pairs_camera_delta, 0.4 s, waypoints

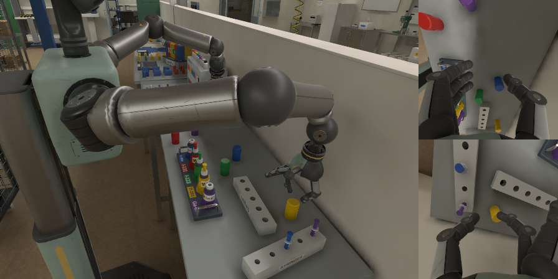R 275 168 792, -9 83 56, -65 -47 60, 31, tips 0 -25 145, 23 103 129, 0 24 147, -23 102 130. L 34 -155 1290, -2 87 50, 96 -13 26, 56, tips 0 38 145, 23 -36 147, 0 -36 147, -23 -36 147. Base. Camera 721, 2 -87 -49

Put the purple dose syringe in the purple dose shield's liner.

R: position x=+60 y=+39 z=-25 rotation rx=+0.3 ry=+11.0 rz=+6.7 grip=+1 thumb thumb_x=+0 thumb_y=+0 thumb_z=+0 index index_x=+0 index_y=+1 index_z=+0 middle middle_x=+0 middle_y=+1 middle_z=+0 ring ring_x=+0 ring_y=+0 ring_z=+0 | L: position x=+0 y=+0 z=+0 grip=-1 thumb thumb_x=+0 thumb_y=+0 thumb_z=+0 index index_x=+0 index_y=-1 index_z=+0 middle middle_x=+0 middle_y=+0 middle_z=+0 ring ring_x=+0 ring_y=+0 ring_z=+0 | base forward=+0 left=+0 turn_left=+0.0
